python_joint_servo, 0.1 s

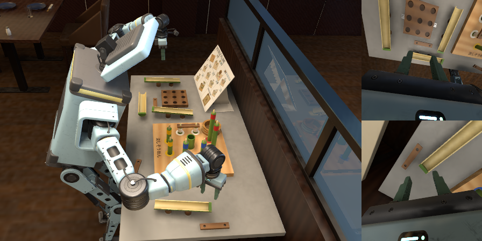R joints 97 77 -70 100 -96 94 -25, 458 -493 180, 5 -5 -100, -72 69 -7, 50. L joints 122 74 -73 110 103 -110 32, 413 403 330, 5 -6 -100, -13 -99 5, 42. Torso joints 441. Base. Camera 134 -1195 1193, 19 74 -64, 98 -21 5
right.servo_j([1.699, 1.344, -1.225, 1.741, -1.678, 1.642, -0.431])
right.gripper.move(0.050)
left.servo_j([2.137, 1.299, -1.267, 1.916, 1.803, -1.915, 0.552])
left.gripper.move(0.042)
torso.move(0.441)
base.move(0.000, 0.000, 0.000)

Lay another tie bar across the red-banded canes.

right.servo_j([1.671, 1.333, -1.231, 1.693, -1.689, 1.624, -0.301])
left.servo_j([2.113, 1.330, -1.272, 1.922, 1.783, -1.898, 0.518])
